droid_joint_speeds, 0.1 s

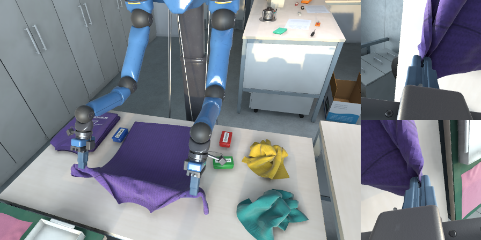R joints 4 38 67 2 -73 -94, 767 -251 957, 53 0 -85, 85 0 53, 3. L joints 3 38 68 2 -73 -93, 764 247 955, 53 0 -85, -85 -1 -53, 2. Torso joints 697. Base. Camera 1247 420 1713, -72 -30 -63, -32 95 -8

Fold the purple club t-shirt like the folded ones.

[-0.01, 0.14, -0.44, 0.02, 0.48, -0.01, 0.99, 0.00, 0.16, -0.47, 0.02, 0.49, -0.01, 1.00, 0.000, 0.000, 0.000, 0.00]
